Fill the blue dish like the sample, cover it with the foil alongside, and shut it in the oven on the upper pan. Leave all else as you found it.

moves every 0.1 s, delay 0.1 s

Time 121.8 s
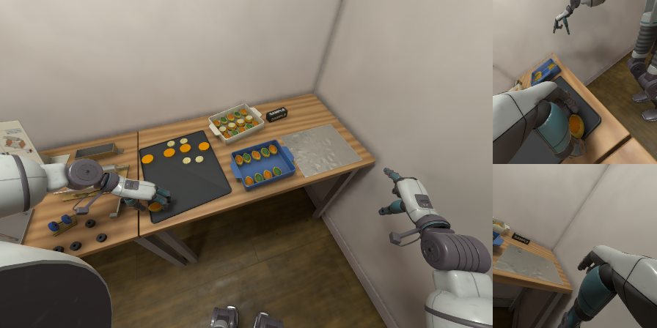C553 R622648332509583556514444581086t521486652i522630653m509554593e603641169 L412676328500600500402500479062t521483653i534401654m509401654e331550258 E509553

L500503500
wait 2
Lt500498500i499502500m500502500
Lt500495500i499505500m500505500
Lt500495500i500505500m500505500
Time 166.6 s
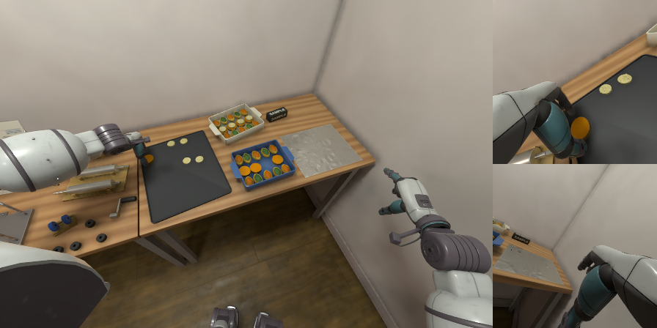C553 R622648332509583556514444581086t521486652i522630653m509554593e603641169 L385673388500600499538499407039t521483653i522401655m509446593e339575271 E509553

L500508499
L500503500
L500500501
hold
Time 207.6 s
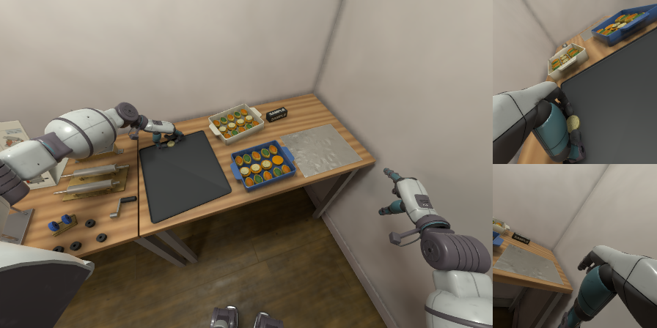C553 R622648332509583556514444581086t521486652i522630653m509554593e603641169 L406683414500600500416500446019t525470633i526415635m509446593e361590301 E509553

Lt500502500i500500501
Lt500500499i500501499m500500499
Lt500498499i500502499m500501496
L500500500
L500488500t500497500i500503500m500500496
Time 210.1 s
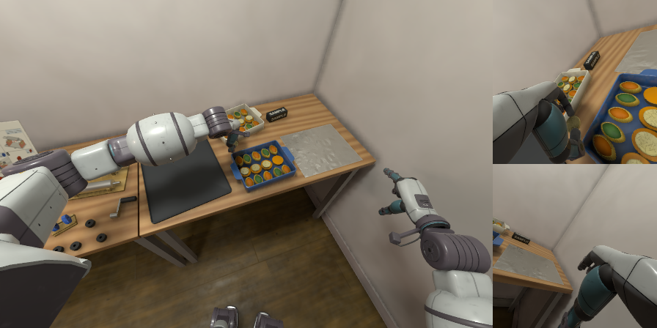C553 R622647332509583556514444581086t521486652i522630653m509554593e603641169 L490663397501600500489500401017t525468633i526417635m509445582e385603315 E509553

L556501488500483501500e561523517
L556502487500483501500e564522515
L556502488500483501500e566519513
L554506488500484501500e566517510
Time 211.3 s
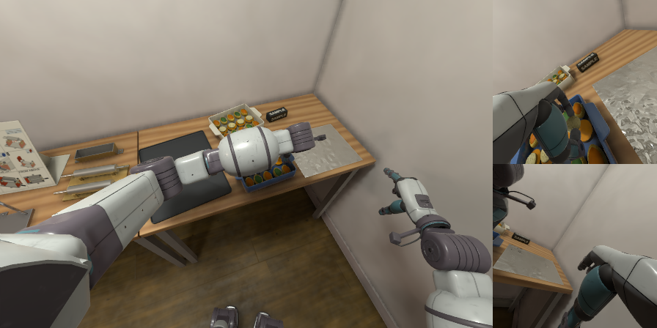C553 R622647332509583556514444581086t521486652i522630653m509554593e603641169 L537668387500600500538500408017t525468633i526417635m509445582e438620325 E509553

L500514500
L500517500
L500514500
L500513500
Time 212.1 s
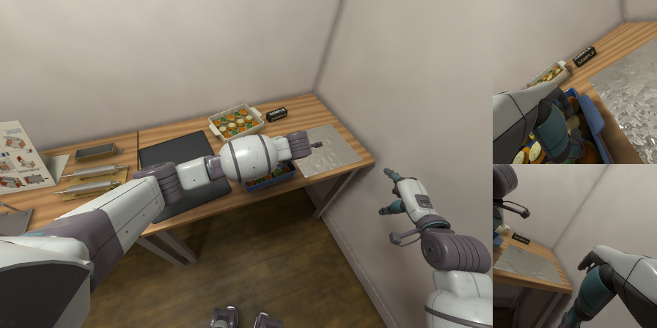C553 R622647332509583556514444581086t521486652i522630653m509554593e603641169 L537677387500600500538500408017t525468633i526417635m509445582e439623322 E509553

hold
Lt500499500i500504499m500500499
Li500501500
Lt500501500i500499500m500500501
Lm500500501
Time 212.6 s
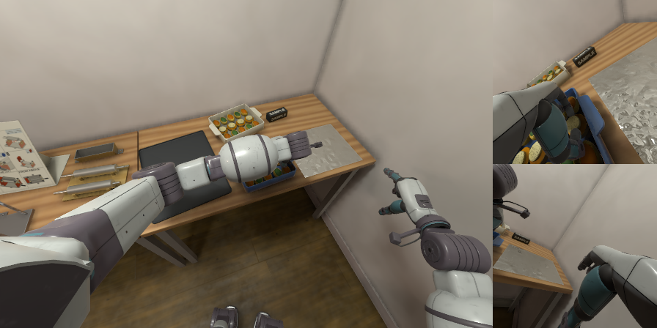C553 R622647332509583556514444581086t521486652i522630653m509554593e603641169 L537677387500600500538500408017t525468634i526417636m509445581e439623322 E509553

Lt500501500i500499500
Lt500501500i500499500
Lt500504500i500497500
hold
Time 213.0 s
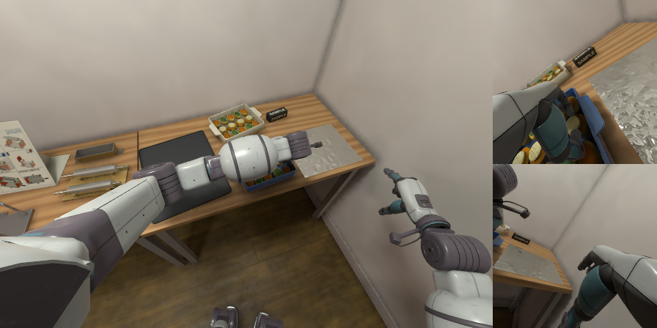C553 R622647332509583556514444581086t521486652i522630653m509554593e603641169 L537677387500600500538500408019t525469634i526415636m509445582e439623322 E509553

Lt500501500i500497500m500501505
Lm500500507
L500498500m500500507
L500489500m500500506e499495504
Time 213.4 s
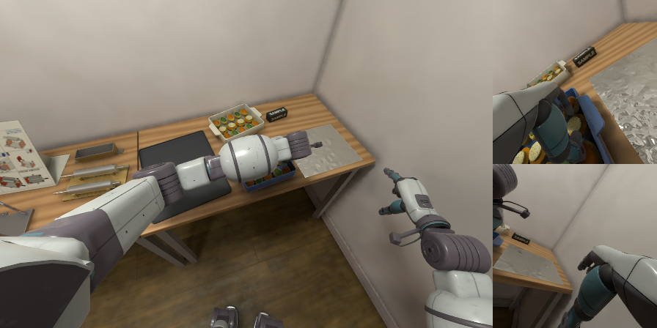C553 R622647332509583556514444581086t521486652i522630653m509554593e603641169 L537677387500600500538500408023t524472634i526412636m509446586e439623322 E509553

L500478499e498492507
L502467497501500500500e499490509
L505465493502502501500i499501500e500490509
L513466485506506502500e503491507
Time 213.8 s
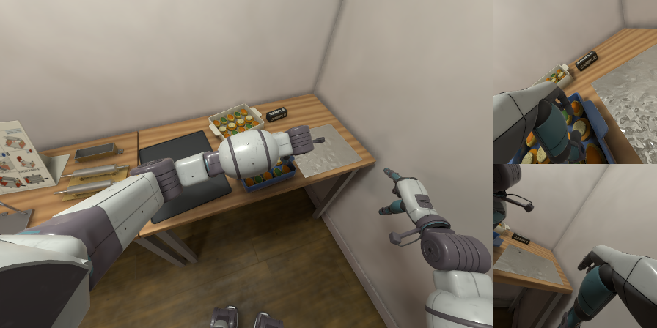C553 R622648332509583556514444581086t521486652i522630653m509554593e603641169 L537669386500600501538501408023t524472633i526411636m509446592e438620324 E509553

L520473477510509503500m500500501e505494505
L523482472512510504500e507497504
L522486474511510504500e508497504
L518488480509508503500
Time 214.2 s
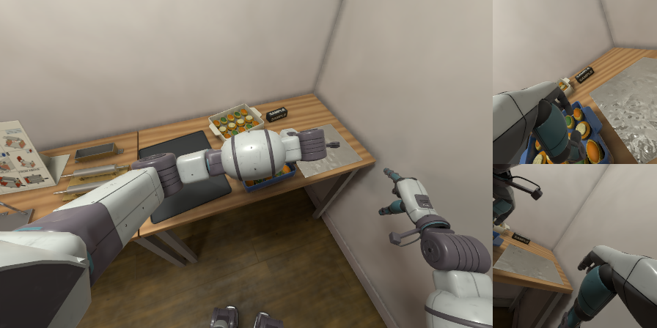C553 R622648332509583556514444582086t521486652i522630653m509554593e603641169 L544657379497599514528514405022t524472633i525412636m509446593e440617327 E509553

L513492485506506502500
L507497492503503501500
L502499497
hold
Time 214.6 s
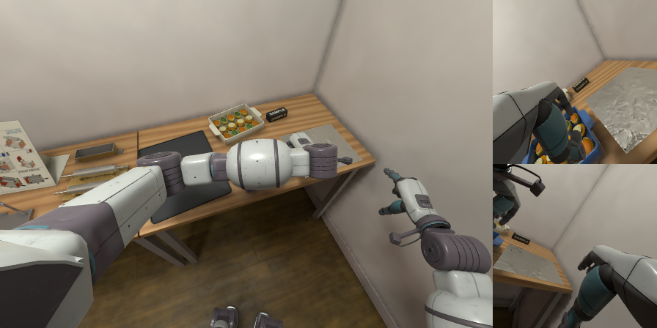C553 R621647332509583556514444581086t521486652i522630653m509554593e603641169 L550653373495597524518525405022t524472633i525412636m509446593e442617327 E509553

hold
hold
Le501510492
Le504521482
Le505527477
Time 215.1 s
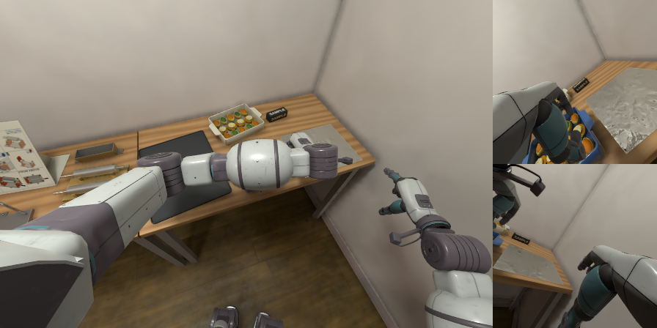C553 R622647332509583556514444581086t521486652i522630653m509554593e603641169 L549653373496597524518525405022t524472633i525412636m509446593e442618326 E509553

Le506526476
Le508526475
L501500500e509525474
Le510524474
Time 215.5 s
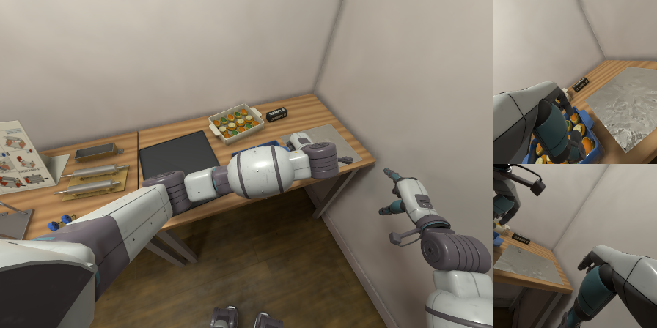C553 R622647332509583556514444581086t521486652i522630653m509554593e603641169 L549653373496597524518524405022t524472633i525412636m509446593e445629316 E509553

Le508518479
hold
hold
hold
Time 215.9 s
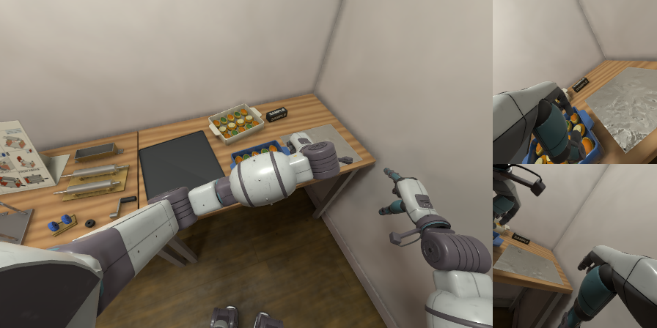C553 R622647332509583556514444581086t521486652i522630653m509554593e603641169 L550653373496597524518524405022t524472633i525412636m509446593e448636309 E509553

hold
L500500500t500501502i499497503
Lt500509512i497487513
Lt499525519i497472518
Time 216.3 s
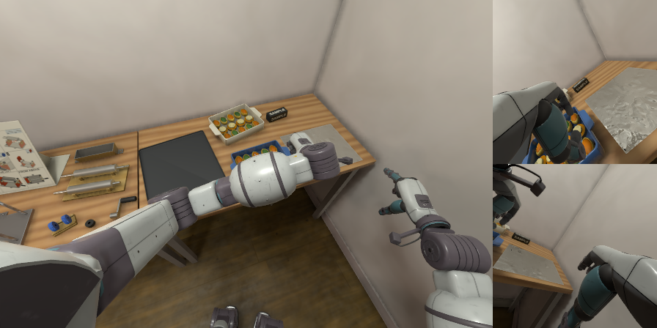C553 R622648332509583556514444581086t521486652i522630653m509554593e603641169 L550653373495597524518525405023t524472634i525411637m509446593e448636308 E509553

Lt498535515i498470512
Lt499531505i500478503
Lt498517499
Li500494499
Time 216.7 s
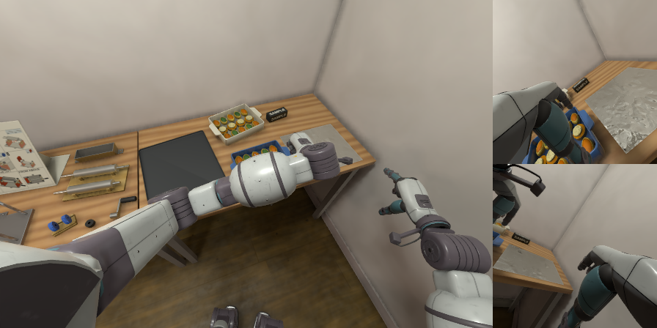C553 R622647332509583556514444581086t521486652i522630653m509554593e603641169 L550653373495597524518525405075t523507653i521377654m509446593e448636309 E509553

hold
Lt500501500
hold
Rt500501500i500499500 Lt500495501
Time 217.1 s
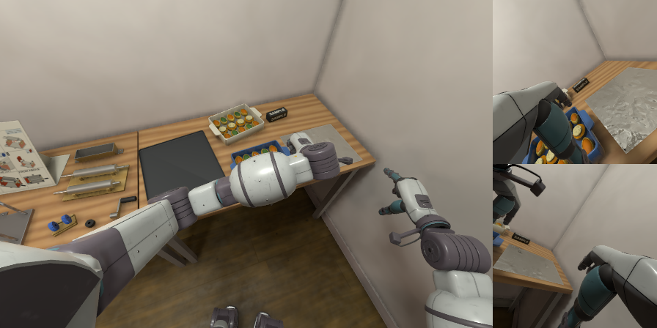C553 R622647332509583556514444581086t521486652i522630653m509554593e603641169 L550653373495597524518525405085t521514652i521371653m509446593e448636309 E509553

R501503508t500504501i500496501 L504502497502502500500t500490501i500504501
R503507520t500507501i500493502 L510504493504504500500t500492501i500507502
R505511532t500509501i500491501 L516507489506506500500t500494500i500509501
R506513538i500492501 L519508488507507500500t500496500i500507500
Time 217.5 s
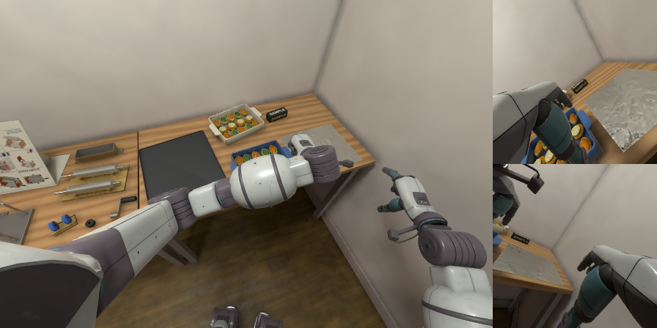C553 R622649338509583556514444581077t522492653i522624654m509554593e604644177 L552654371496596528515528405073t522505653i521376654m509446593e449637308 E509553

R506514541i500497500 L520509486508508500500i500505500
R506514541t500509501i500492501m500500498 L521509485508509500500i500501500
R505514540499500500500t500502500i500499500m500501500 L521509485508509500500
R505513540t500499500m500500501 L521509485508509500500e501501498
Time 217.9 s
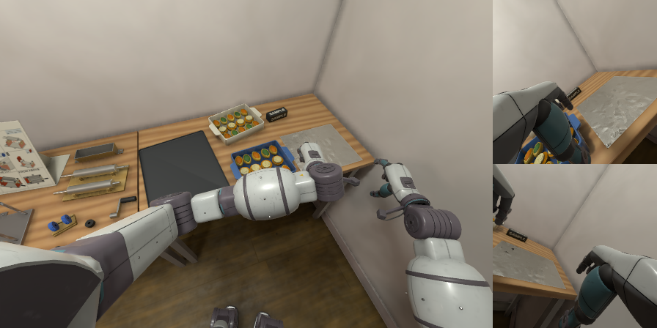C553 R625655354509583555514444582063t522501654i522615655m509554592e606648194 L561657365500592539503539408067t522501653i521383655m509446593e449638305 E509553

R505515538t499497499i499503499m500500501 L522512485509509499500e501501499
R504518535t500499500 L523517486510509499500e501502498
R502521530 L520522489508509500500
R501521526 L515523495506507500500
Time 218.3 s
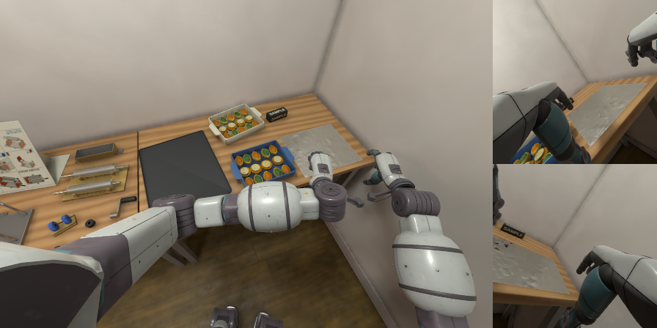C553 R627661368509583554514445582067t521499653i521617654m509554593e606650205 L570662360505587549493549413067t522501653i521382655m509446593e450639305 E509553

R499524520 L508524500504505499500
R498526515 L503526504502503499500e496502497
R497525512 L499525508e496500499
R497524510 L497523509501501500500e497500499
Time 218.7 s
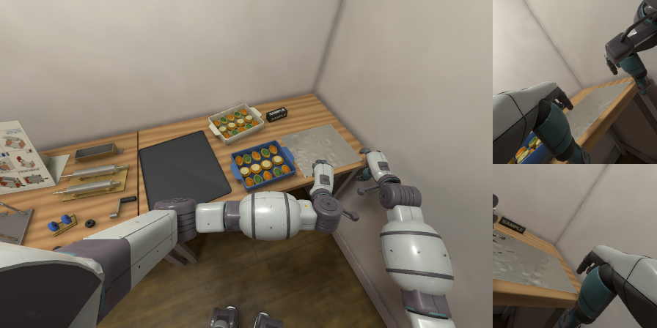C553 R627671377509583555514445582067t521499654i521617654m509554593e604651214 L574672360509583554487555418067t522501653i521382655m509446593e450640303 E509553

R497523508 L497522508e498502498
R497521507 L497520508e499502498
R498513505 L498513506e500501499
L499505502
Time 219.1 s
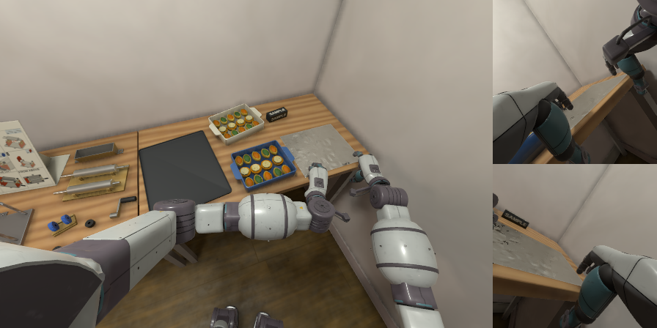C553 R626681381509583555514444582067t521499654i521617654m509554593e602652217 L573681363509583555486556418067t522501653i521382655m509446593e449641302 E509553

hold
L500500499
R500501500
R499503502 L500502502
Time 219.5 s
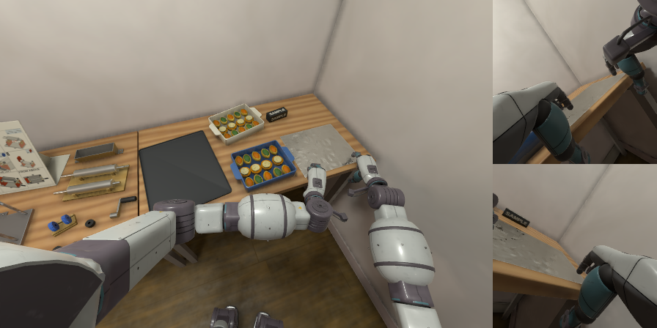C553 R626682382509583555514444582067t521499654i521617654m509554593e601653218 L573683364509583555486556418067t522501653i521382655m509446593e449641302 E509553

R498505504 L499505504
R498506505 L498506506
R498506505 L497506506
R498506505 L498506505
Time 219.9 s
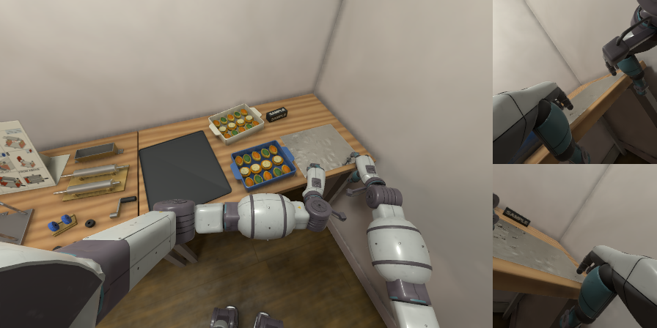C553 R625684383509583555514444582067t521499654i521617654m509554593e600653220 L572685366509583555486556418067t522501653i521382655m509446593e449641302 E509553

R498506505 L498507505
R498506505 L498507505
R498508505 L497506506
Ri501498501 L498505504
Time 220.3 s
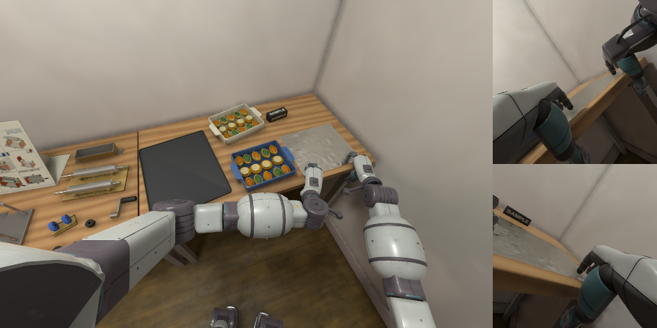C553 R624686386509583555514444582068t521499654i521619654m509554593e599653222 L571687368509583555486556418067t522501653i521382655m509446593e449641302 E509553

Ri501496502
Ri502494502 Li500501500
hold
Ri501492502 Li500503500
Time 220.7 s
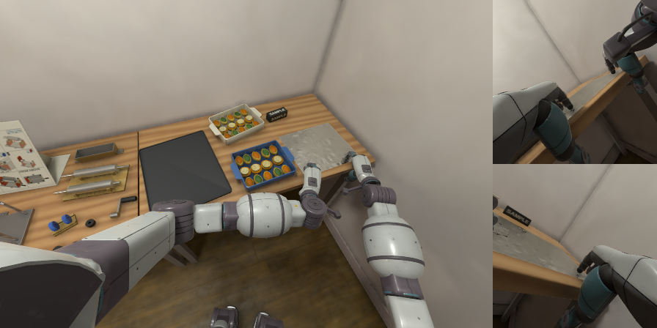C553 R624686386510582556514443581069t522499654i521621654m509554593e599654222 L571688369509583555486556418067t522501653i521381654m509446593e448641302 E509553

R501505497i501491502 L502501498i500503501
R503503492 L504501492e503501499
R505503487498499500500i501489502 L506501487i500504501e504502497
R506503484i501489501 L506500484e505503495
R507503483i501488501 L507500483i501506501e505504494
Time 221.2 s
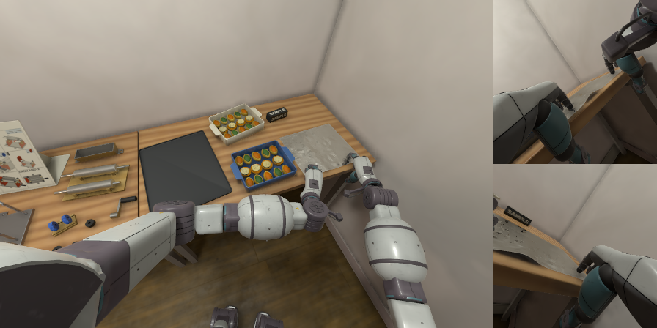C553 R625686383510582556513443581069t522499654i522621654m509554593e600653219 L572688366509583555486556418068t522501653i521380654m509446593e449641301 E509553

R507504483i500489501 L507501483e505504494
R507504483i500489501 L506501484e505504494
R507504483 L506501484i500505501e505504494
R506504483 L506501484e506504494
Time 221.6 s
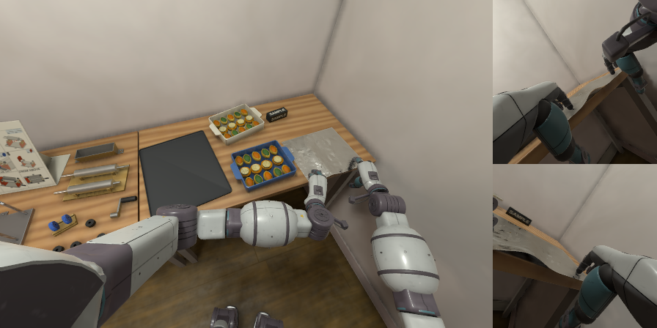C553 R627686377510582556513443581067t522499654i522618654m509554593e604652213 L575688359509583555486556418067t522501653i521382654m509446593e451643299 E509553

R506505483 L507502484i500505501e506504493
R505505488 L505502488e504503495
Ri500491502 Li501505501
hold
